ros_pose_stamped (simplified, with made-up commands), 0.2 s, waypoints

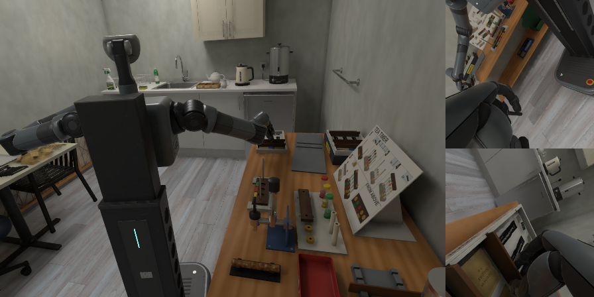R 616 -624 40, 2 -43 -90, 100 -7 5, 15, tips 16 31 124, 25 63 125, 6 62 125, -13 40 66. L 395 257 174, 34 4 -94, 33 93 15, 25, tips 18 -18 107, 27 -75 109, 6 -44 75, -13 -40 67. Base. Camera -873 -352 662, 91 2 -41, 0 -100 -6
right_pose: {position: {x: 0.6162, y: -0.6237, z: 0.0404}, orientation: {x: 0.718, y: 0.661, z: -0.141, w: 0.166}}
right_gripper: {position: 0.0151}
right_thumb: {thumb_x: 0.0165, thumb_y: 0.0309, thumb_z: 0.1236}
right_index: {index_x: 0.0249, index_y: 0.0625, index_z: 0.1252}
right_middle: {middle_x: 0.0056, middle_y: 0.0623, middle_z: 0.1248}
right_ring: {ring_x: -0.0131, ring_y: 0.0405, ring_z: 0.0664}
left_pose: {position: {x: 0.3947, y: 0.2566, z: 0.1736}, orientation: {x: 0.178, y: 0.969, z: 0.050, w: 0.165}}
left_gripper: {position: 0.0252}
left_thumb: {thumb_x: 0.0176, thumb_y: -0.0179, thumb_z: 0.1071}
left_index: {index_x: 0.0266, index_y: -0.0753, index_z: 0.1091}
left_middle: {middle_x: 0.0056, middle_y: -0.0440, middle_z: 0.0751}
left_ring: {ring_x: -0.0131, ring_y: -0.0403, ring_z: 0.0669}
base: {forward: 0.0000, left: 0.0000, turn_left: 0.000}

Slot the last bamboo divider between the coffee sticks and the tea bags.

right_pose: {position: {x: 0.6129, y: -0.6266, z: 0.0612}, orientation: {x: 0.718, y: 0.661, z: -0.141, w: 0.167}}
right_thumb: {thumb_x: 0.0166, thumb_y: 0.0309, thumb_z: 0.1236}
right_index: {index_x: 0.0254, index_y: 0.0626, index_z: 0.1252}
right_middle: {middle_x: 0.0056, middle_y: 0.0624, middle_z: 0.1247}
right_ring: {ring_x: -0.0133, ring_y: 0.0404, ring_z: 0.0669}
left_thumb: {thumb_x: 0.0176, thumb_y: -0.0182, thumb_z: 0.1071}
left_middle: {middle_x: 0.0056, middle_y: -0.0441, middle_z: 0.0747}
left_ring: {ring_x: -0.0131, ring_y: -0.0403, ring_z: 0.0672}
